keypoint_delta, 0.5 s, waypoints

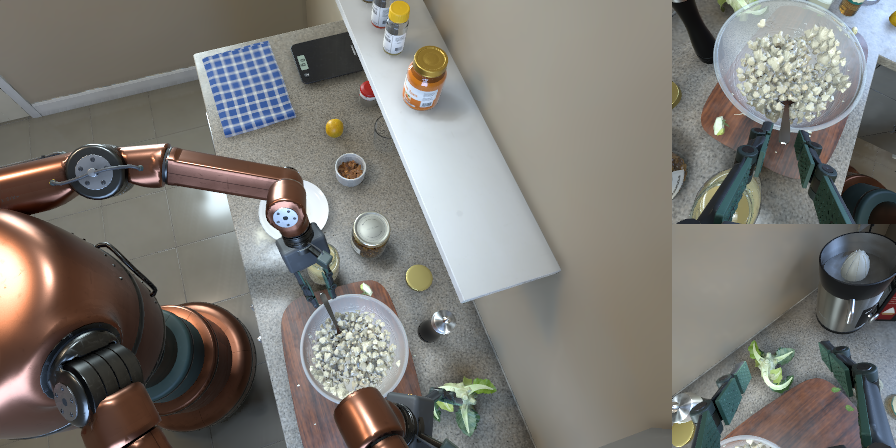R 215 872 -64, 64 77 -10, -15 0 -99, 92. L -27 988 214, 24 86 -46, -88 0 -47, 32. Camera 1156, 1 93 36, 100 -1 0

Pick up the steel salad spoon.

R500500500 L500502499529500515473500485
